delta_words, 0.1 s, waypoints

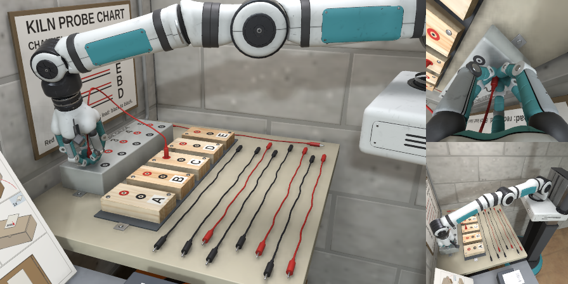R -293 394 873, 9 96 27, -84 -7 54, 9, tips 0 -11 144, 11 -4 142, 8 8 144, -3 14 145, -12 -8 146. Base. Camera 468, 0 38 93, 100 0 0

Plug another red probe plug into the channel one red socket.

R up 10 tipnear 1 open 15t500490501i510497502m506508501r492506500l489500500 B500500500
